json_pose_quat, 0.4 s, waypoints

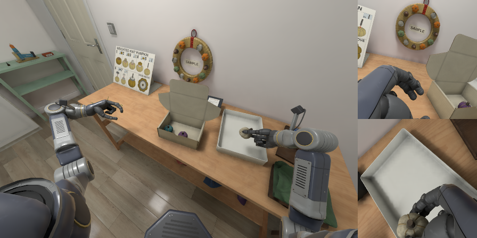R 504 -275 940, 45 75 -49, 37 -65 -66, 28, tips 14 21 125, 24 63 126, 6 65 126, -10 41 65, -22 39 59. L 518 378 975, -8 -86 -50, -95 22 -23, 35, tips 15 -22 124, 24 -71 125, 6 -72 125, -10 -40 66, -21 -39 60. Base. Camera 113 11 1398, 69 9 -72, 12 -99 0
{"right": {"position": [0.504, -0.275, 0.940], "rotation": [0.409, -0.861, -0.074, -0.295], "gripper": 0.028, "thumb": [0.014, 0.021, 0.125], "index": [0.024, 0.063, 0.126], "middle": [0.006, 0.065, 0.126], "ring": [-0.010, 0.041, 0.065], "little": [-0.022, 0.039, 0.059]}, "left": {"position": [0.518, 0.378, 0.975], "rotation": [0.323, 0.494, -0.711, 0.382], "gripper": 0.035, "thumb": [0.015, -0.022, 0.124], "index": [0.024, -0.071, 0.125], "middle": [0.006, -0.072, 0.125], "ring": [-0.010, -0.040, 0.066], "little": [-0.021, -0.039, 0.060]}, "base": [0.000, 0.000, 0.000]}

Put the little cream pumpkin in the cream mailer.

{"right": {"position": [0.527, -0.132, 0.942], "rotation": [0.407, -0.865, -0.065, -0.287], "gripper": 0.013, "thumb": [0.015, 0.026, 0.125], "index": [0.024, 0.061, 0.125], "middle": [0.006, 0.062, 0.125], "ring": [-0.010, 0.041, 0.064], "little": [-0.021, 0.039, 0.059]}, "left": {"ring": [-0.010, -0.040, 0.065]}}
